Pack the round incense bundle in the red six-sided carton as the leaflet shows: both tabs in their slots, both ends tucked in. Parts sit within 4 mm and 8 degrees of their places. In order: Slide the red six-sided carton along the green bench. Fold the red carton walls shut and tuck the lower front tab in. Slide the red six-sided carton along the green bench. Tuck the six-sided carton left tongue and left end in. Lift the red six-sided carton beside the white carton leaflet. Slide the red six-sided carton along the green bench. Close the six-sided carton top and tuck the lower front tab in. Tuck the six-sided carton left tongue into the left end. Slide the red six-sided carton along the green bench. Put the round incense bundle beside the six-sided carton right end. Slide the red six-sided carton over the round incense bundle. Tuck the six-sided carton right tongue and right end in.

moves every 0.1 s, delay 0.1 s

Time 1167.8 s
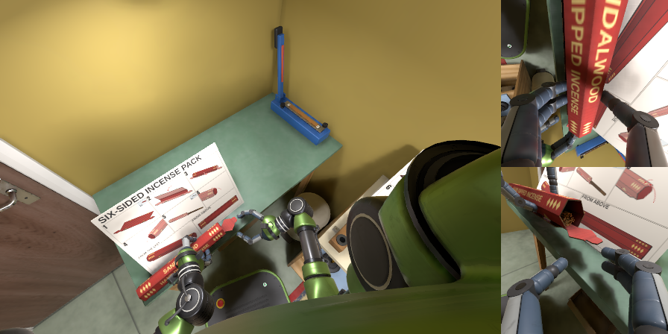C558 R492703312406530516507469595049t500466645i512533646m488533647e552653233 L456693290499585552438458567043t500530645i512470647m488470647e411640182 E480557

R497500495
R498498496
R499497497
R500495498
R501494498
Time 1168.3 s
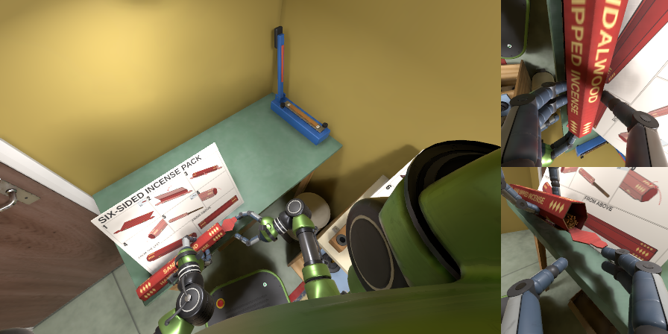C558 R490702310406530516507469595049t500466645i512533646m488533647e552652232 L456693290499585552438458567043t500530645i512470647m488470647e411640182 E480557

R501493498
R501493498
R500494498
R500495498
R501496499
